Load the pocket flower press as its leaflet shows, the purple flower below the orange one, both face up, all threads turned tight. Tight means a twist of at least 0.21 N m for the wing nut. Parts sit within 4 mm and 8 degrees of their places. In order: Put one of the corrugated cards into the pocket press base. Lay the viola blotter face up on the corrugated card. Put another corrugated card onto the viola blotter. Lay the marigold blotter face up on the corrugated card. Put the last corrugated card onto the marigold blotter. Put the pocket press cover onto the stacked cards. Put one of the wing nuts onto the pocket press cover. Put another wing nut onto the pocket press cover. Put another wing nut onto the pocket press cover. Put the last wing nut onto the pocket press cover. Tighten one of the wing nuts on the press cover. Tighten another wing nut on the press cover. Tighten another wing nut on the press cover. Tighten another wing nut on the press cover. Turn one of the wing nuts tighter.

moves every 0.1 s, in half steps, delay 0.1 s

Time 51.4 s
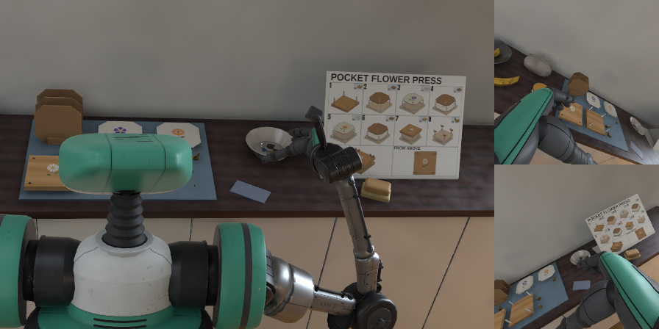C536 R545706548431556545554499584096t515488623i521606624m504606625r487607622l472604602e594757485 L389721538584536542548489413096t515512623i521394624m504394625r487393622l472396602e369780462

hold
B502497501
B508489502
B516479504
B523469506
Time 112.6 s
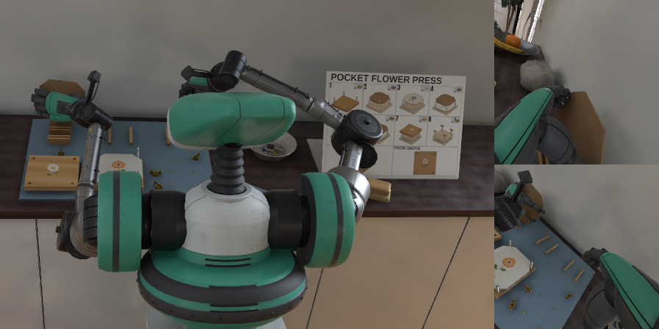C536 R496740623486599496459498591096t515473614i521621614m504621616r488622612l471618591e593719585 L404765663489543590599509508096t514521618i521384618m504384619r487388618l472391599e439779543

L529498471474522518500
L531498471474522518500
L529498469476522518500t501494502i500507503r500501500
L529498469476522518500
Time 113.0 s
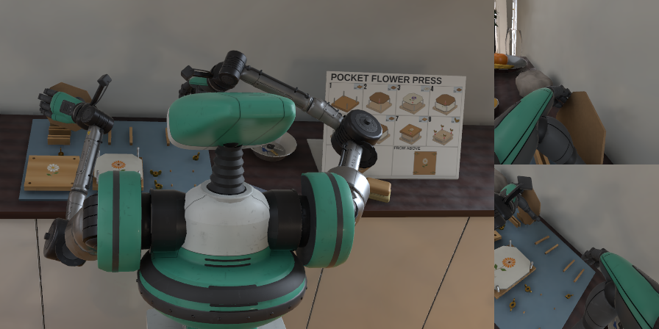C536 R496740623486599496459498591096t515473614i521621614m504621616r488622612l471618591e593719585 L411765657497558581597522488096t514521618i521384618m504384619r487388618l472391599e434781538

L531498469474522518500
L531498469474522518500
L531496469474522518500
L531496469474522518500t498495502m500502501e471486492
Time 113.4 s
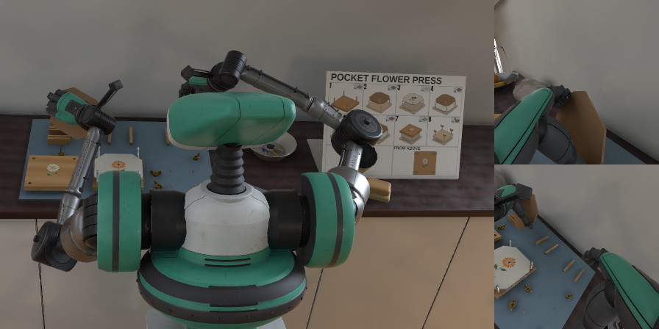C536 R496740623486599496459498591096t515473614i521621614m504621616r488622612l471618591e593719585 L418765649500572570589531468096t516520618i521384618m504384619r487388618l472391599e428780533

L533496470474522518500e471484494
L533498470474522518500
L533498470474522518500
L533498470474522518500
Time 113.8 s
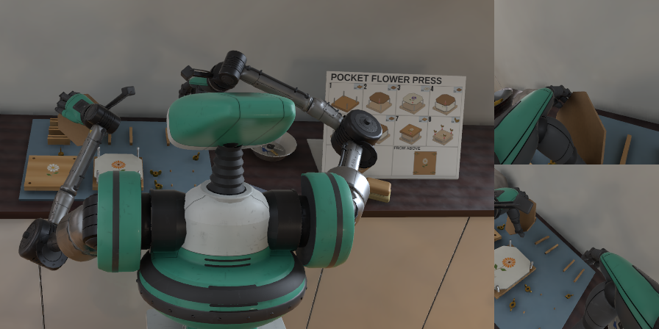C536 R496740623486599496459498591096t515473614i521621614m504621616r488622612l471618591e593719585 L426765641499585553576535445096t514521618i521384618m504385620r487388618l472391599e422777532

L534498468474522518500
L533498470474522518500
L533500470474522518500
L533502470474522518500
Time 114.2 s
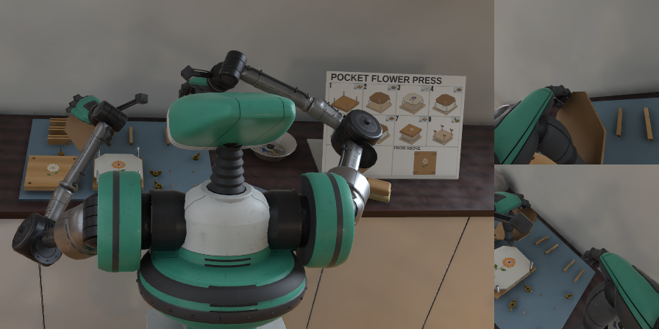C536 R496740623486599496459498591096t515473614i521621614m504621616r488622612l471618591e593719585 L433766634494593537561532427096t514521618i521384618m504385620r487388618l472391599e419774533

L533502470474522518500
L533504470474522518500
L533506472476522518500
L535512472474522518500
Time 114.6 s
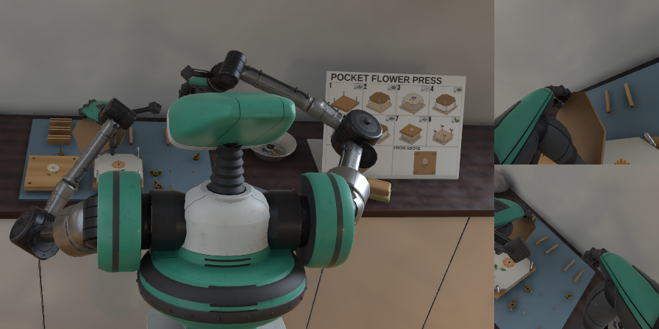C536 R496740623486599496459498591096t515473614i521621614m504621616r488622612l471618591e593719585 L439766628487597522546526415096t514521618i521384618m504385620r487388618l472391599e418772535

L533514472474520518500t501494502i500508503
L532516474474520518500
L530518475474520518500
L530520475477520516500
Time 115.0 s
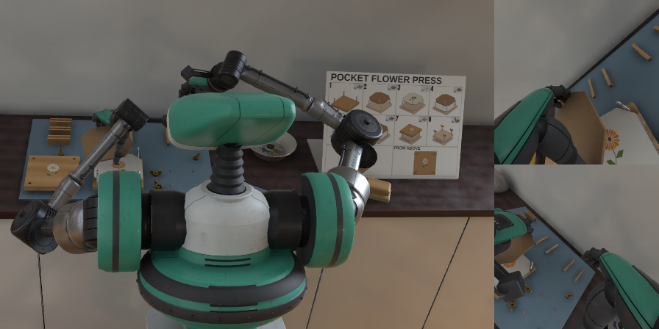C536 R496740623486599496459498591096t515473614i521621614m504621616r488622612l471618591e593719585 L445770621476597507528514405096t515521618i521384618m504385620r487388618l472391599e419770538

L524516480482516514500
L516512486487512509500
L506506493493506504500
hold
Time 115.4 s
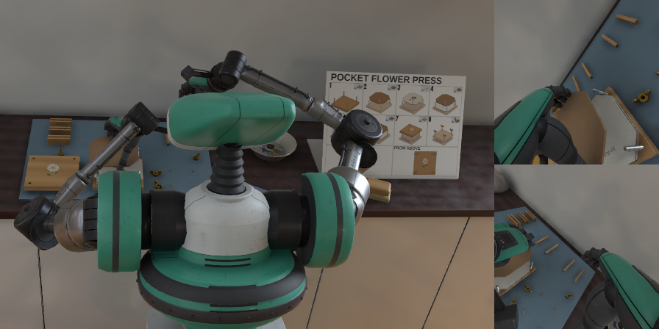C536 R496740623486599496459498591096t515473614i521621614m504621616r488622612l471618591e593719585 L450773616466594497515502401096t515521618i521384618m504385620r487388618l472391599e420769540

L500500500
hold
L502500499
L511504497501502498500
L518508495502504499500
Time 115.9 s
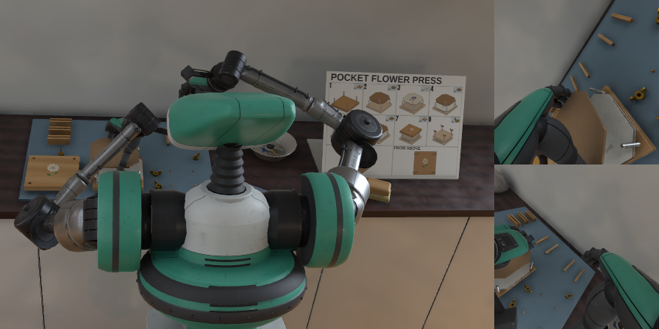C536 R496740623486599496459498591096t515473614i521621614m504621616r488622612l471618591e593719585 L451774616466594497515502401096t515521618i521384618m504385620r487388618l472391599e420769540

L516514496
L507516498t499495502i500509504
L502516501
L500512500e493498494
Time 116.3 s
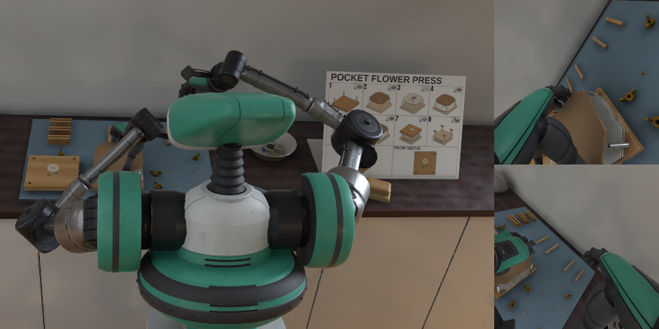C536 R496740623486599496459498591096t515473614i521621614m504621616r488622612l471618591e593719585 L453777616466594498513503401096t515521618i521385618m504385620r487388618l472391599e420771538

L500510500
L500508500
hold
hold
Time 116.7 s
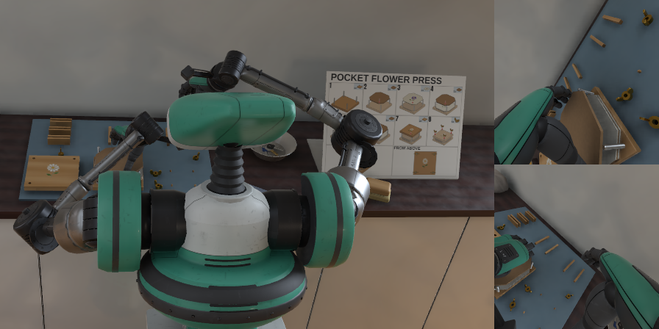C536 R496740623486599497459498591096t515473614i521621614m504621616r488622612l471618591e593719585 L453779616466594498513503401096t514521618i522385619m504385620r487388618l472391599e420771538

hold
Lt499497501i499504502
Lt501500500i499500500
Lt500501499i500499499m500499499r500499499l500499499
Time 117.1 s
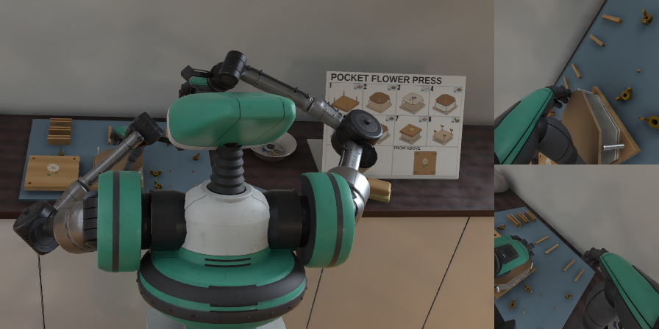C536 R496740623486599496459498591096t515473614i521621614m504621616r488622612l471618591e593719585 L453779616466594498513503401096t514521618i521384618m504386620r487388618l472391599e420771538

Lt500502499i500499499m500498499r500498499l500498499
Lt499503499i500498499m500497498r500497498l500497498
Lt499503498i500497498m500496498r500496498l500497498
Lt499504497i500497498m500496498r500493495l500493494
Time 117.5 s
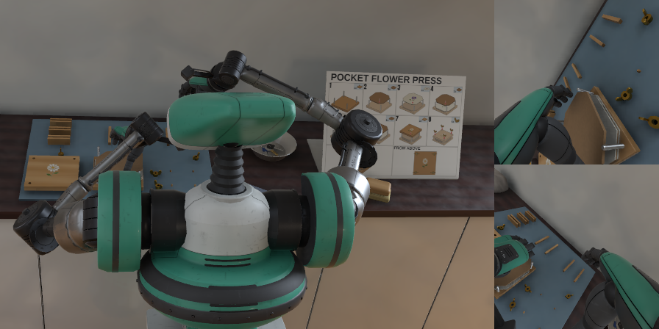C536 R496740623486599496459498591096t515473614i521621614m504621616r488622612l471618591e593719585 L453779616466594498513503401096t514524617i521382617m504383618r487386617l472389597e420771538

Lt498503497m500497498r500494496
Lt501502499i500499499r500496497
Lm500499499r500498499
Lt502500500
hold
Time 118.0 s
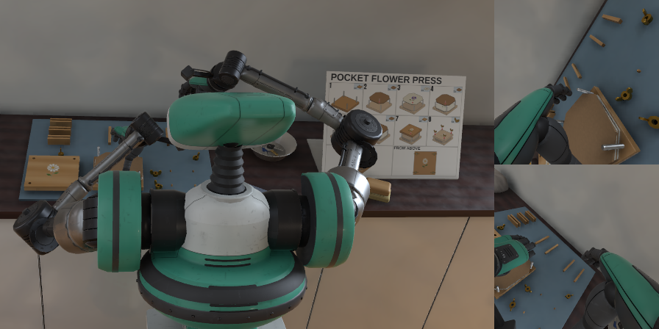C536 R496740623486599496459498591096t515473614i521621614m504621616r488622612l471618591e593719585 L453779616466594498513503401096t514528614i521379615m504379616r487379612l472382592e420771538

hold
L499482498
L494466498t500503498i500497498m500497498r501497498l499497497
L467468493500500492500t500504497i500496497m500496497r501496497
L435480486500500485500
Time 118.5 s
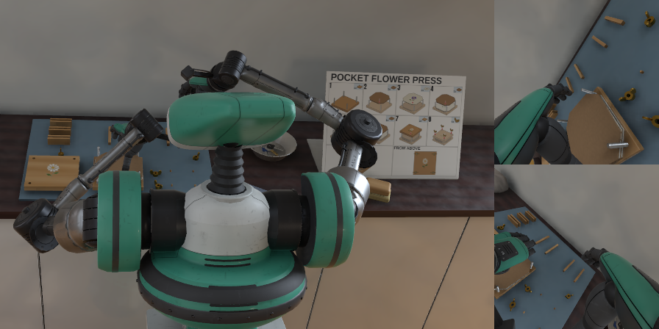C536 R496740623486599496459498591096t515473614i521621614m504621616r488622612l471618591e593719585 L452775616467594498513503401096t515529613i521378614m504377615r488377611l471381590e418769538

L412498482501500482500l500499499
L401510481502498478500
L400516481502498478500
L402516479501498480500
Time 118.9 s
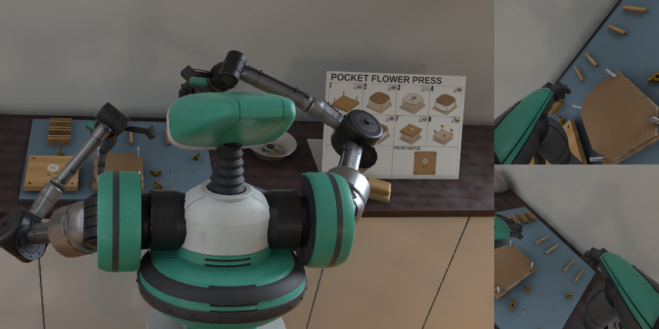C536 R496740623486599496459498591096t515473614i521621614m504621616r488622612l471618591e593719585 L436775612479598499514502401096t515532611i521375612m504375613r488375609l471379588e410769526

L406514480501498480500
L412514482501500480500
L429512487500500484500
L451508491499498489500
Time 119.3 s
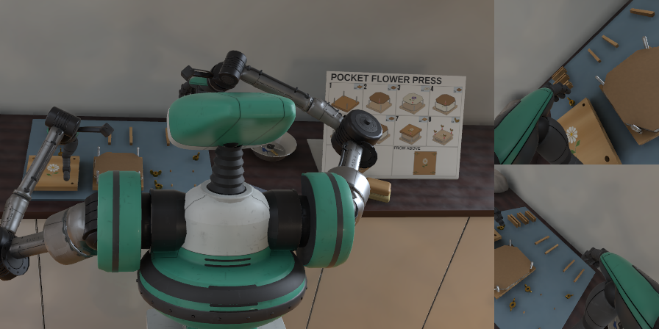C536 R496740623486599496459498591096t515473614i521621614m504621616r488622612l471618591e593719585 L417778609495600500514501401096t515532611i521375612m504375613r488375609l471379588e404767511

L474502495
hold
hold
hold
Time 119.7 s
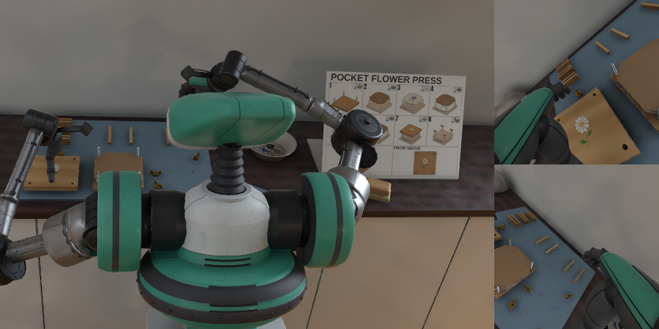C536 R496740623486599496459498591096t515473614i521621614m504621616r488622612l471618591e593719585 L410779607500600500515500401096t515532611i521375612m504375613r488375609l471379588e403767508

L497512497
L493524496
L493528496
L497526497
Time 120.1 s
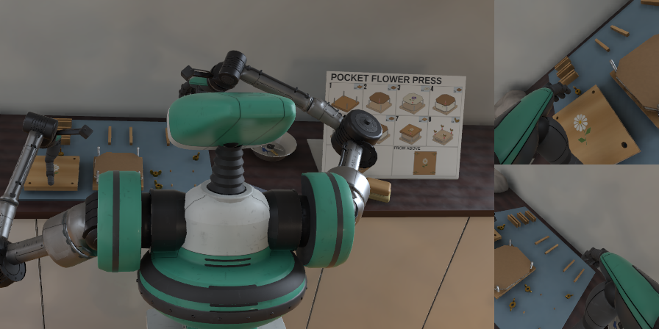C536 R496740623486599496459498591096t515473614i521621614m504621616r488622612l471618591e593719585 L409781607500600500515500401096t515532611i521375612m504375613r488375609l471379588e403767506

L499524498
L500522500
L500514500
hold
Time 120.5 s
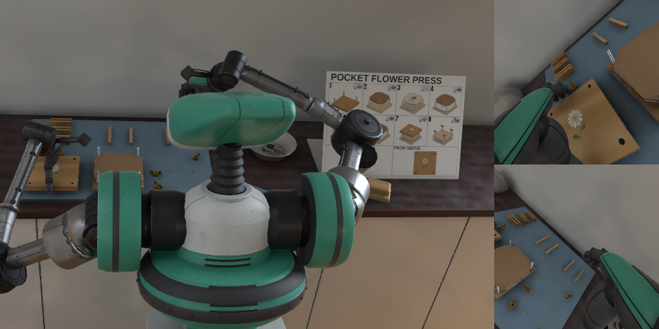C536 R496740623486599496459498591096t515473614i521621614m504621616r488622612l471618591e593719585 L409787607500600500515500401096t515532611i521375612m504375613r488375609l471379588e404769504

hold
Lt500497502i500504503m500503502r500503502l501502502
Lt500492506i500510507m500508507r500508506l501507507
Lt500488507i500512508m500512508r500512509l501510509
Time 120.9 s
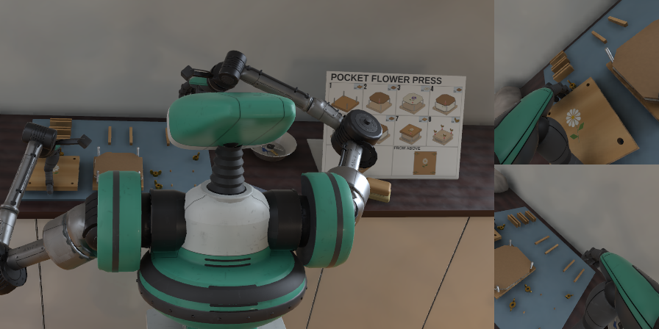C536 R496740623486599496459498591096t515473614i521621614m504621616r488622612l471618591e593719585 L409787607500600500515500401096t515530612i521378614m504377614r488376610l471380590e404769504

Lt500491506i499500500m500505504r500507505l500505505
Lt500498501i500504501m500500499r500501500l500504503
Lt500494503i500507503m500501499r500502501
Lt500487505i500511505m500505500r500503501
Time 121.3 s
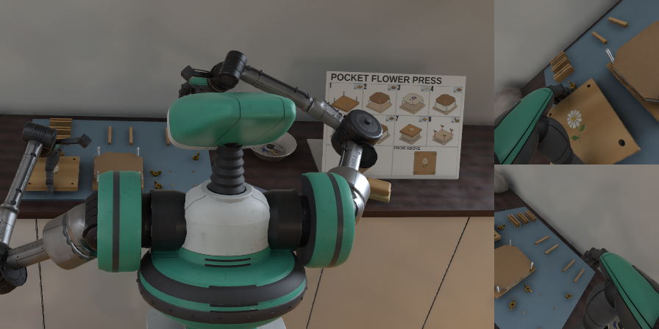C536 R496740623486599496459498591096t515473614i521621614m504621616r488622612l471618591e593719585 L409787607499600500515500401096t515527615i521381616m504381618r488382615l472389597e404769504

Lt500485506i500511505
Lt500483506i500515506m500508503r500503501l500501501
Lt500482506l500503502
Lm500508503
Lt499484506m500509503
hold
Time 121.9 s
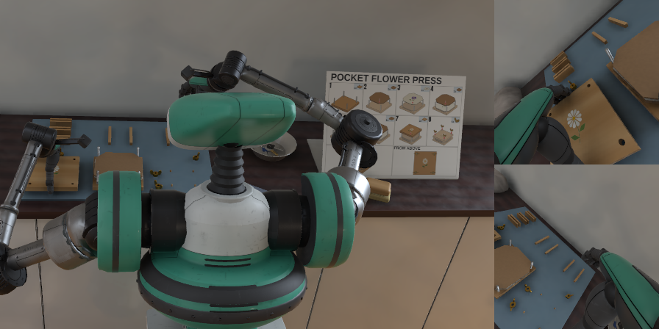C536 R496740623486599497459498591096t515473614i521621614m504621616r488622612l471618591e593719585 L409787607499600500515500401096t516523617i521381616m504382619r488382615l472393600e404769504

L500498500
L500484500
L504466501
L514448502
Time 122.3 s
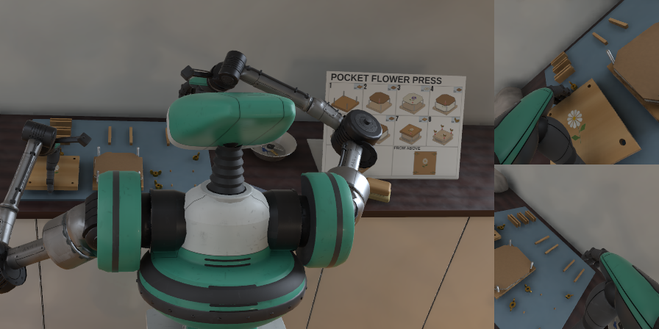C536 R496740624486599496459498591096t515473614i521621614m504621616r488622612l471618591e593719585 L409785607500600500515500401096t516524617i521382617m504382619r488382615l472393600e404769505

L529442506t497484505i500515506
L555448513
L580460518
L596476522
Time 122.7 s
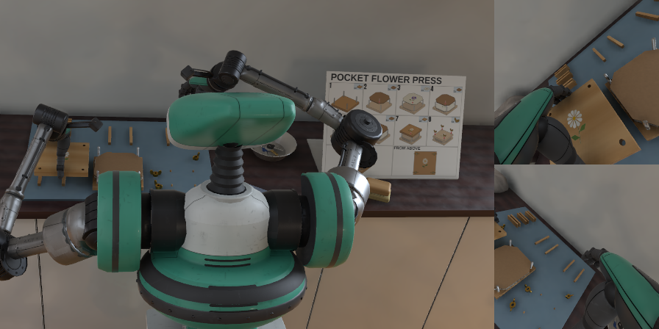C536 R496740623486599497459498591096t515473614i521621614m504621616r488622612l471618591e593719585 L420774609500600500515500401096t515523617i522382617m504382619r488382615l472393600e404766514

L594488521
L576492517502502499500
L553492510t497485505i499516507
L528494505
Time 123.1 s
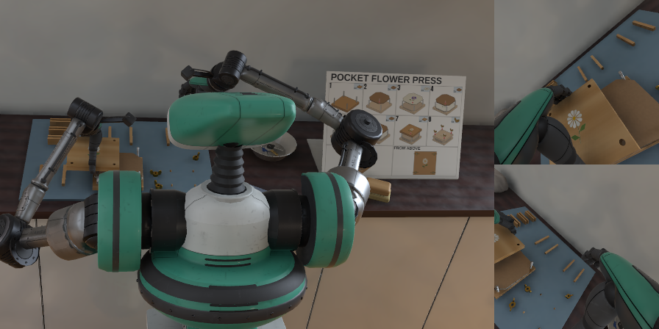C536 R496740624486599496459498591096t515473614i521621614m504621616r488622612l471618591e593719585 L435772613500600500515500401096t515523617i522381617m504382619r488382615l472393600e408768522

hold
hold
hold
hold
hold
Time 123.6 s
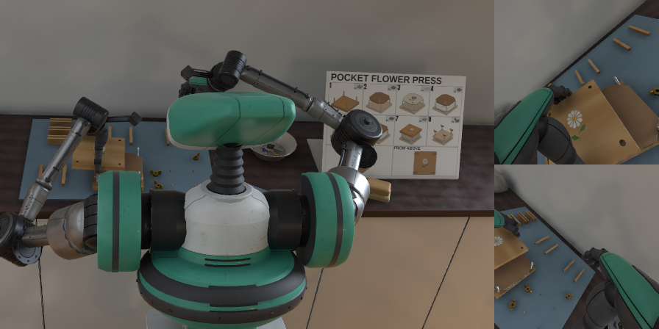C536 R496740623486599496459498591096t515473614i521621614m504621616r488622612l471618591e593719585 L437772613500600500514500401096t515523617i521381617m504382619r488382615l472393600e409769524

L499498498
hold
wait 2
L514498502
L526498505501498498500
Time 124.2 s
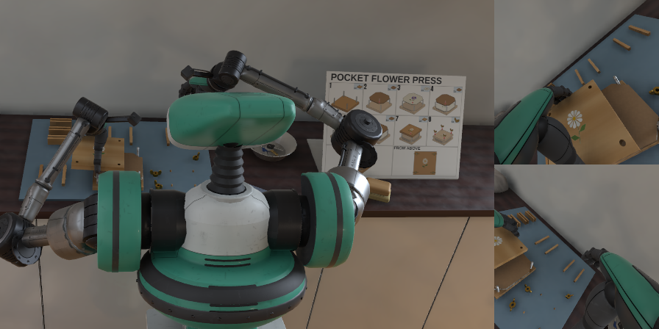C536 R496740623486599496459498591096t515473614i521621614m504621616r488622612l471618591e593719585 L437772613500600500514500401096t515523617i521381617m504382619r488382615l472393600e409769525

L535498508501500496500
L539498509502500494500t498486504i500517506m501509502r501503501
L540498507
L536500506503500497500
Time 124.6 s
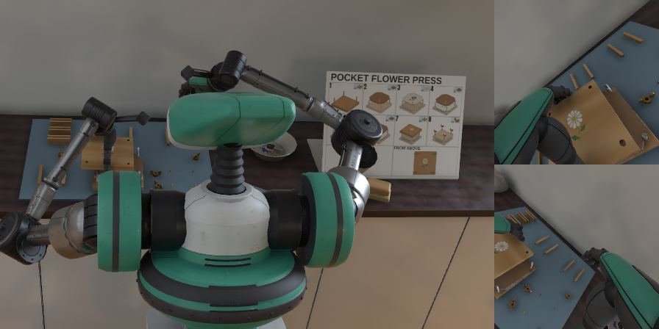C536 R496740623486599496459498591096t515473614i521621614m504621616r488622612l471618591e593719585 L444772615503600501515501401096t515523617i521381617m504382619r488382615l472393600e412770528

L524506504
L512512501
L504508501
hold
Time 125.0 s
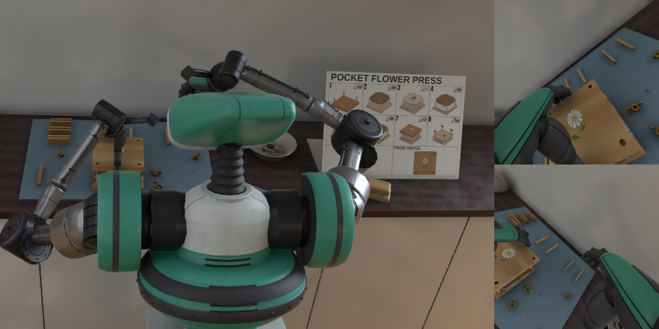C536 R496740623486599496459498591096t515473614i521621614m504621616r488622612l471618591e593719585 L450773616504600502515501401096t516523617i522381617m504382619r488382615l472393600e414771529

hold
hold
L501502498
L499506498
L499508498t496488504i499518507
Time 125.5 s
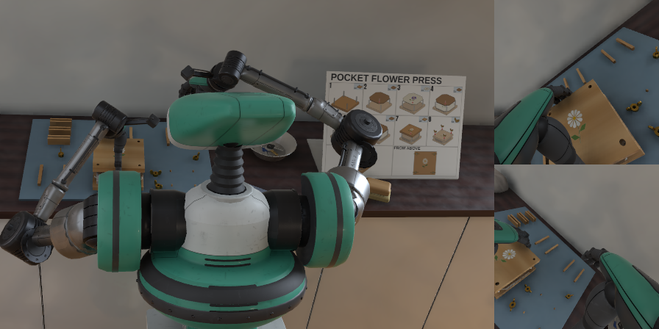C536 R496740623486599496459498591096t515473614i521621614m504621616r488622612l471618591e593719585 L450774616504600502515501401096t515523617i522381617m504382619r488382615l472393600e414772529

L501506498
L501504498
hold
hold
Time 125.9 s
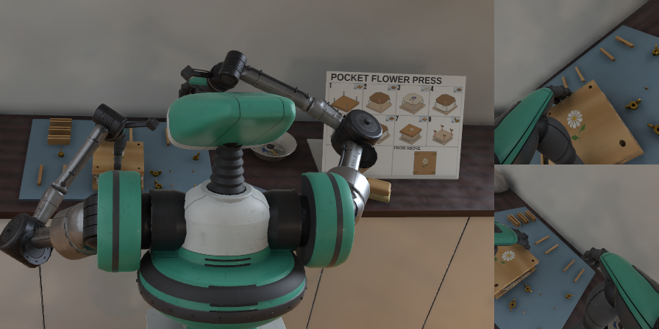C536 R496740623486599496459498591096t515473614i521621614m504621616r488622612l471618591e593719585 L450776616504600502515501401096t514523617i522382617m504382619r488382615l472393600e414772528

hold
L500510500t499488504r500504501
L500522500
L500524500
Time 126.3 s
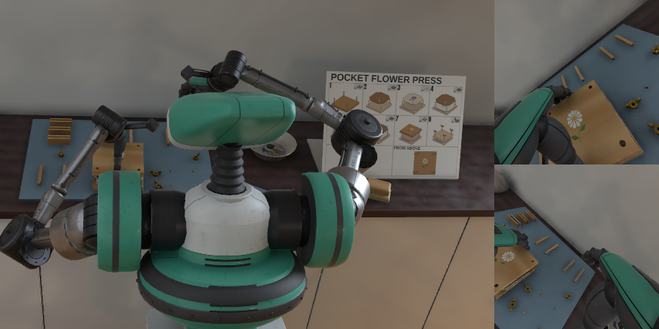C536 R496740623486599496459498591096t515473614i521621614m504621616r488622612l471618591e593719585 L450778616504600502515501401096t515523617i522382617m504382619r488382615l472393600e414773527

L501518498i498517506r499502501
L501510498
Lt500490504i499513505m501507502r500502501
L500500500t499497501i500504502m500502501r501501500
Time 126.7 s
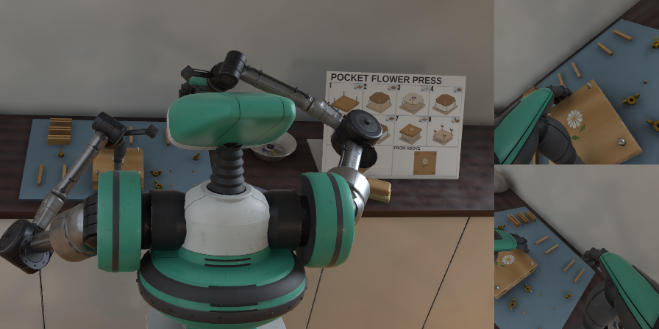C536 R496740623486599496459498591096t515473614i521621614m504621616r488622612l471618591e593719585 L450781616504600502515501401096t515523617i521382617m504382619r488382615l472393600e414774525

Lt499500500i501500500m500499500r501500500
Lt500501499i500499499m500499499r500499499l500498499
Lt499502498i500499499m500499498r500498498l500497498
Lt499503498i500498499m500498498r500498498l500497498
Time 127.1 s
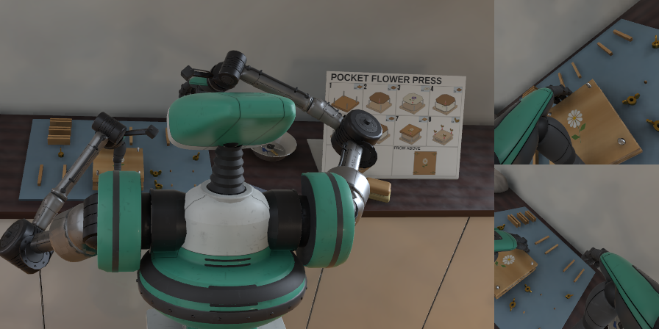C536 R496740623486599496459498591096t515473614i521621614m504621616r488622612l471618591e593719585 L450782616504600502515501401096t516525616i522379616m504380618r488380614l472391599e414774525

Lt497506496i500495495m500495495r500494495l500494495
Lt499506496i500496496r500495496l500492493
Lt500503497i500498497r500498499l500492493
Lt501500499i499500500l499494495
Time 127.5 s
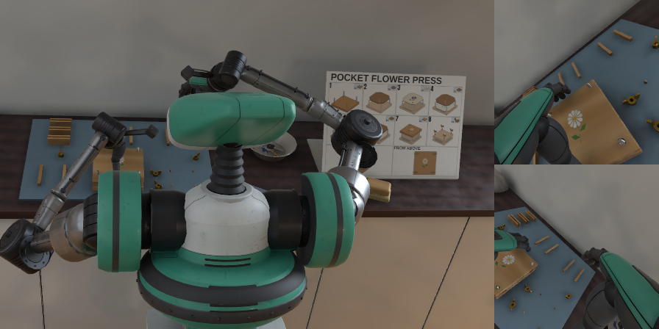C536 R496740623486599496459498591096t515473614i521621614m504621616r488622612l471618591e593719585 L450781616504600502515502401096t514531612i522375612m504376613r488375609l472384593e414774525

Li499501501
Lt500499501r499500500
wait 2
Lm500501501
Ri500499501
Rt500501501i499498502m500493502r500498501
Rt503505504i497493505m500467502r499480506l500493506
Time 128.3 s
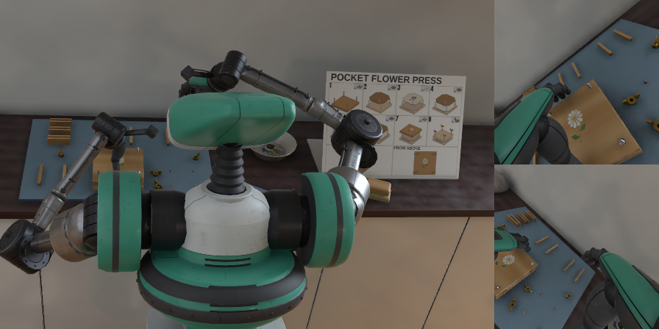C536 R496740623486599496459498591096t515473614i521621614m504621616r488622612l471618591e593719585 L450782616504600502515502401096t515530612i521376612m504376614r487375610l471381590e414774525

Rt499511507i495489507m501434482r500437495l503461515
Rt498513507i495488507m502437462r502426468l506430498
Rt501510505i497491504m502463460r503448451l507434465
Rt502505502i499495502r502482463l505466455
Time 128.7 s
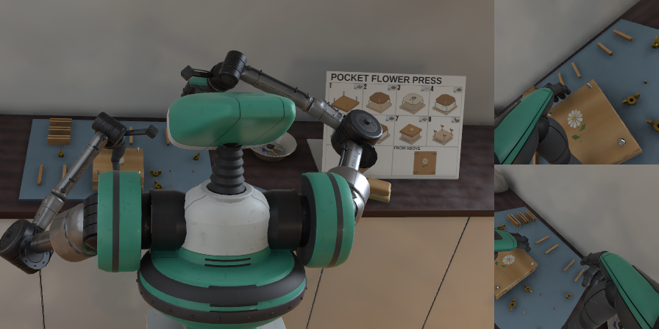C536 R496740623486599496459498591086t515483621i516611622m505555599r488558605l473573605e593719585 L450782616504600502515502401096t515530612i521376612m504376614r487375610l471381590e414774525

Rt500502501r501497484l502493472
Rm500499497r500500495
Rr500500498
Rl500500498
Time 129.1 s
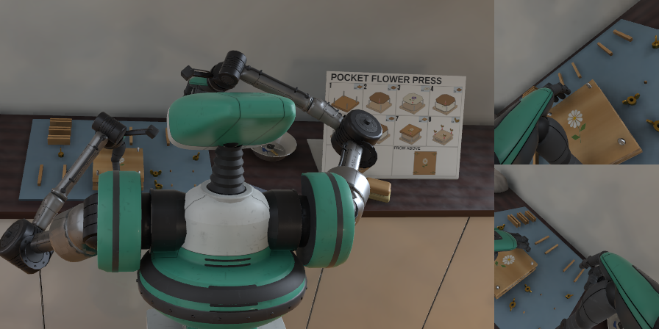C536 R496740623486599497459498591073t515487623i515606624m506544575r490540567l479539561e593719585 L450782616504600502515502401096t515530612i521376612m504376614r487375610l471381590e414774525

hold
Rl500500499
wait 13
R499502498t500504501i500490502 L500478500
R497506497499502502500t500509501i500484502 L497460495
R496512499499504502500t500511501i500484501 L485450479500506500500
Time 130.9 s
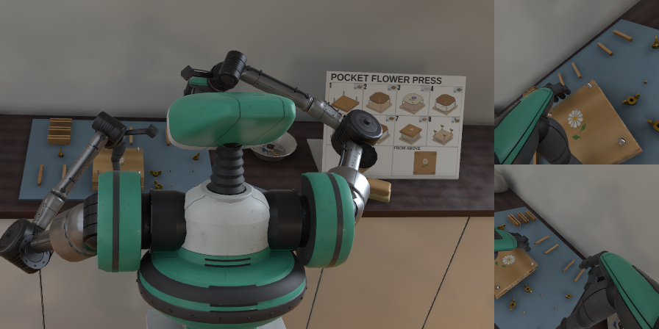C536 R496740623486599496459498591069t515489623i515603624m506544574r490540566l479539560e593719585 L449780616504600502515501401096t515530612i521376612m504376614r487375610l471381590e414773526

R496514499499504502500t500513500i500488500 L465454459500512500500
R493516496499504502500t500512500i500489500 L448468438500516500500
R491520495501504502500t500512500i500488500 L438484425498520499500
R488524497501506502500t500512500i500488500 L437492420498522499500
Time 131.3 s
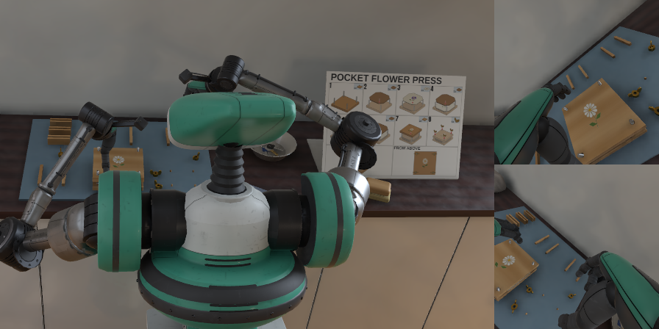C536 R495744623484599496462497592041t515506624i515581626m506544574r490540566l479539560e593721585 L441770605504600502506502400096t515530612i521376612m504376614r487375610l471381590e406769515

R488526497501508504500t500511500i500488500e498504501 L440494425498520499500e481498410
R488528497501508504500t500510500i500488500 L452496441500516500500
R490530497501508504500t500509500i500488500 L465496459499512502500
R488534497501508504500t500510500i500494500 L481498478498506501500
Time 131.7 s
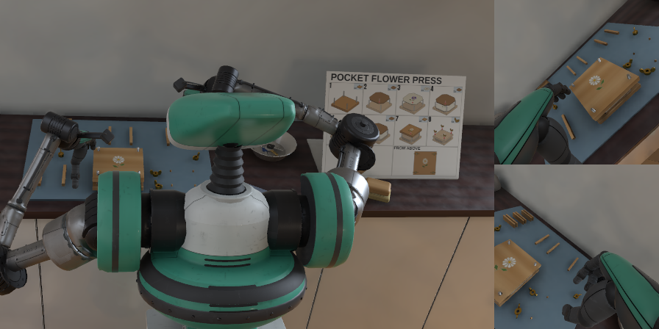C536 R492749622482598498466496594022t515519624i515568626m506543574r490540566l479539560e592722585 L431769592505600502493503400096t515530612i521376612m504376614r487375610l471381590e404769502

R486532496501508504500t500511500i500496500
R486532496501508504500t500501499i500496499
R487532494501508504500t500504499i501492498m500500498r500500498l500500499
R487532494501508504500t500504500i500500499m500501500r500500499l501500500
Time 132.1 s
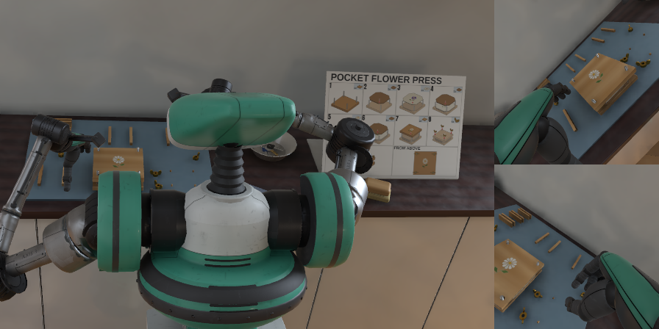C536 R489756622479598500472494596008t515529624i516560626m506543574r490540566l479539560e591726586 L428769590504600501490502400096t515530612i521376612m504376614r487375610l471381590e404770499

R486534496501508504500t500503501i500503501m500500501
R486534496501510504500i499504501m500500501r500500501l500500501
R486532496501510504500t500503499i500497499m500499499r500501500l500500499
R486532496501508504500t500502500i500501500m500499500r500500501l500500501e489510501
